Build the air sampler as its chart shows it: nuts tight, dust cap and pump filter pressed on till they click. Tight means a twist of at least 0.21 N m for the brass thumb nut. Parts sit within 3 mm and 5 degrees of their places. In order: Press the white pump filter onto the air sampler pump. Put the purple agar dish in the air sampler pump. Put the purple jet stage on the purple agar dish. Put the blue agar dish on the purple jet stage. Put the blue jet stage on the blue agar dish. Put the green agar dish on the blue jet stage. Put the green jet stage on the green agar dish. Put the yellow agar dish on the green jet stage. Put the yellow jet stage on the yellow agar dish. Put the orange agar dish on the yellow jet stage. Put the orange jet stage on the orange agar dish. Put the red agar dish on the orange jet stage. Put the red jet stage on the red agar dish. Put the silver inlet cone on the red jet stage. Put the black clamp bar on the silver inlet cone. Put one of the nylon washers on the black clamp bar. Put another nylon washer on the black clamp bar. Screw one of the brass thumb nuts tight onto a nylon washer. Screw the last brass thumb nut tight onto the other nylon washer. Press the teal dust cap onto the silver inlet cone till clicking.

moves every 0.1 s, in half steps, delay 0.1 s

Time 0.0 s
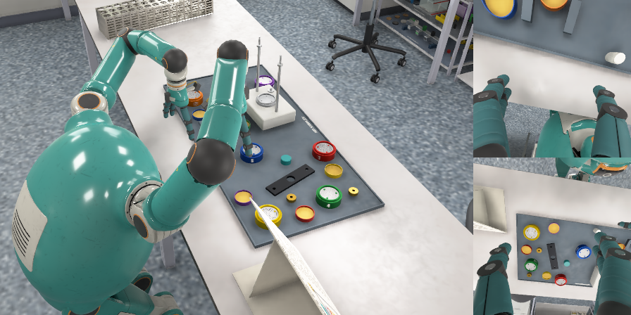C540 R493709518500600499445501583126t500425646i512574647m488574647e482668445 L452755590501600499555499416126t500575645i512426647m488426647e409713649

hold
B499501498
B498504493
B496507487
B494511480
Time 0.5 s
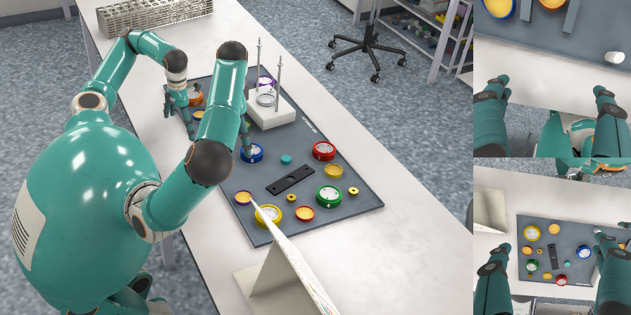C540 R491710516500600500446500584126t500425646i512574647m488574647e479668444 L453755589500600499553499415126t500575645i512426647m488426647e410713650

B492515474
B490518468
B488521462
B487524456
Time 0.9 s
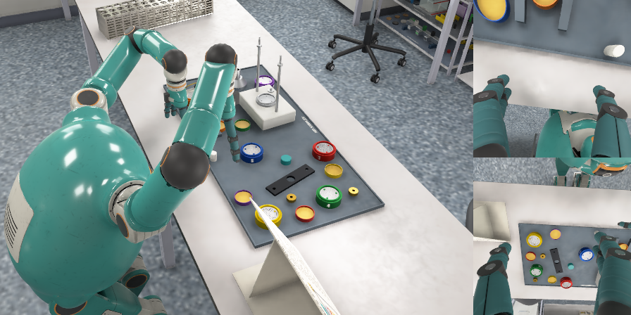C540 R483709512500600500455500589126t500425646i512574647m488574647e465668441 L452755588500600499544499410126t500575645i512426647m488426647e415713653

B486527451
B485530446
B484533442
B482535439
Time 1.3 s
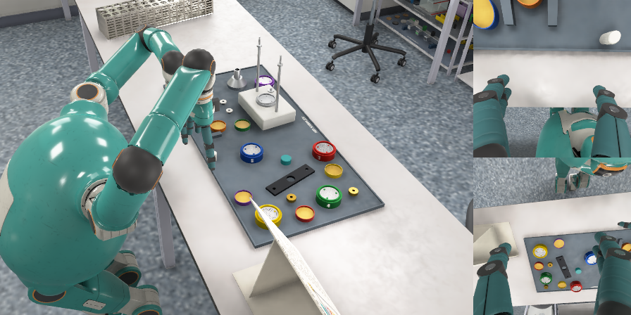C540 R470709506500600500470500595126t500425646i512574647m488574647e440668439 L451755586500600499529499404126t500575645i512426647m488426647e425713656

B481536436
B481537433
B481538431
B481539430
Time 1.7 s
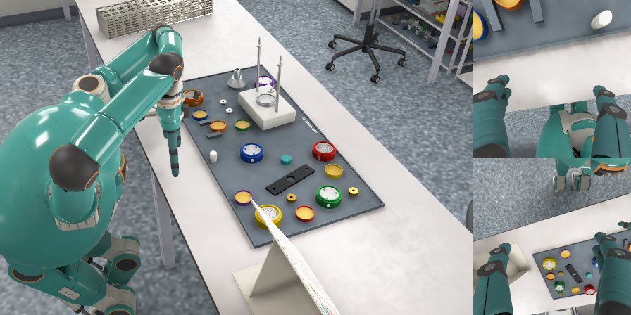C540 R451709502500600500490500599126t500425646i512574647m488574647e408668443 L449755584500600499509499400126t500575645i512426647m488426647e438713658

B481540430
B480540430
B480539430
B481538431
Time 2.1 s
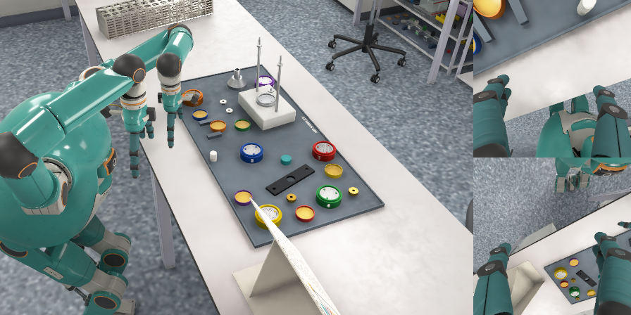C540 R431709502500600500511500599126t500425646i512574647m488574647e377668453 L447755583500600499488499401126t500575645i512426647m488426647e452713657

B481538433
B482536436
B483534439
B483532442
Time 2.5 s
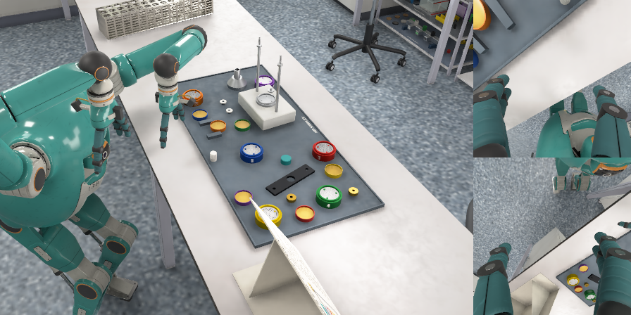C540 R413709506500600500531500595126t500425646i512574647m488574647e350668469 L445755582500600499468499405126t500575645i512426647m488426647e465713653

B484530446
B486527451
B487524457
B489521462
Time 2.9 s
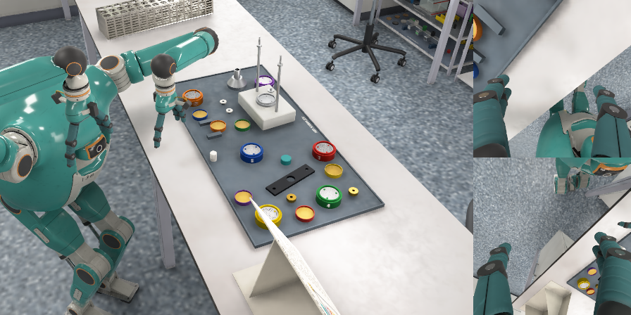C540 R400709511500600500545500589126t500425646i512574647m488574647e332668484 L443755582500600499454499411126t500575645i512426647m488426647e473713649

B491518468
B492514474
B494511480
B496507487
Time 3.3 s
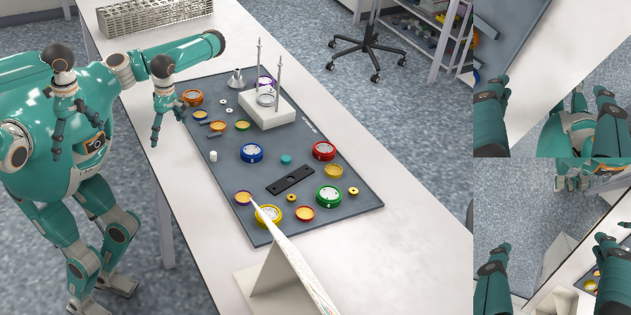C540 R394709515500600500552501585126t500425646i512574647m488574647e324668493 L442755581500600499447499415126t500575645i512426647m488426647e478713646

B498504494
hold
hold
hold
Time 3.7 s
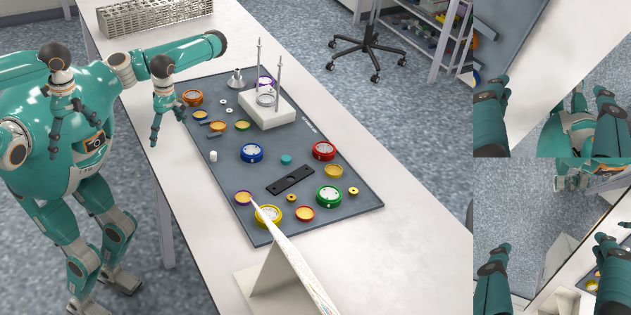C540 R393709515500600500553501585126t500425646i512574647m488574647e323668495 L442755581500600499446499416126t500575645i512426647m488426647e479713646

hold
hold
R498494501e501498494 L500494500
R498480501499500498500e499486494 L500478500499500498500e502502492
R497462502e494466501 L498462501e501498490
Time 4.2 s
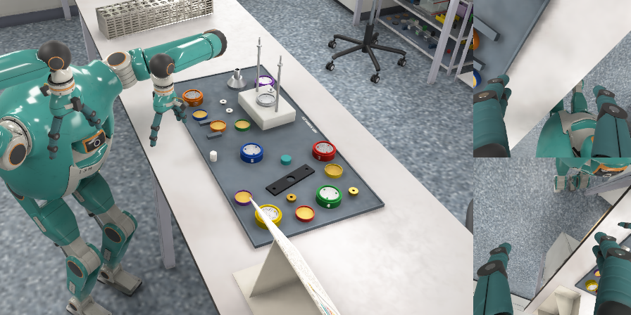C540 R393707515500600499553501585126t500425646i512574647m488574647e323667494 L442752581500600499446499416126t500575645i512426647m488426647e479713645

R497448502499500498500e493454507 L498450501499500498500e497482492
R497442502499500498500e494450509 L498442501e491470494
R497446502e494452506 L498446501499500498500e489466497
R497454502e494454506 L500454500e486464504
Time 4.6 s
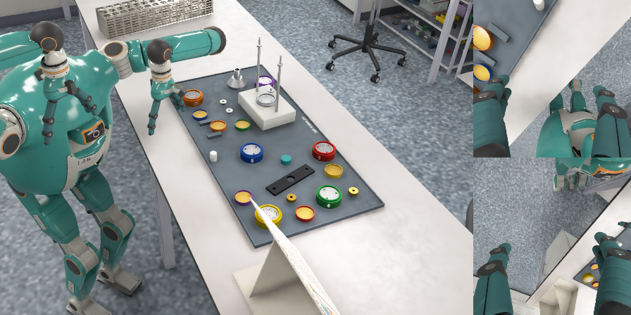C540 R392695516501600498553501585126t500425646i512574647m488574647e321657496 L442740582501600498446499416126t500575645i512426647m488426647e477707644

R497460499e495458503 L500460500e485466507
R501466497e496460500 L500466500e484468508
R502470496e501464497 L500470500e480470510
R505478497501502502500e504470495 L502480499501500502500e477478512
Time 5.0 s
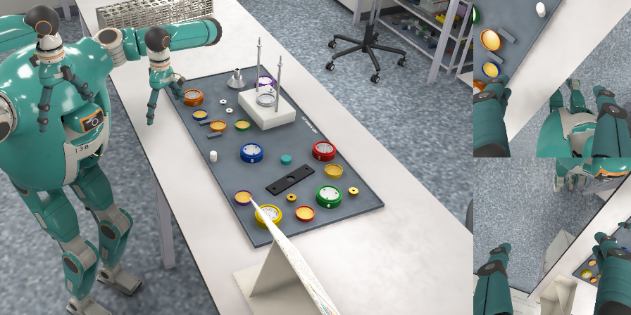C540 R392687516501600498553501585126t500425646i512574647m488574647e321648496 L442732582502600498446499416126t500575645i512426647m488426647e473699646

R508496495e509484492 L503496498502500503500e483496506
R508506495501500502500e507498493 L503506498502500503500e496508500
hold
R500498500 L500498500
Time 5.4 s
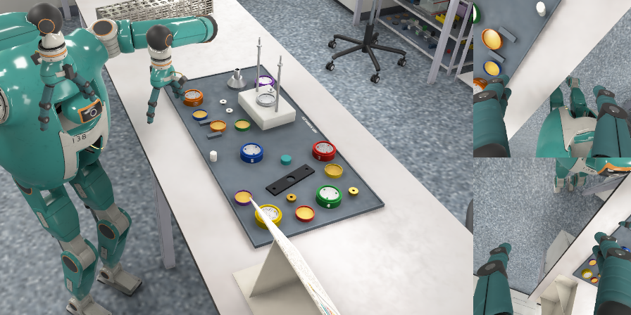C540 R393687515499600500553501585126t500425646i512574647m488574647e323646495 L442733581499600500446499416126t500575645i512426647m488426647e471700647

hold
hold
Le498480508
L500500500e493454519
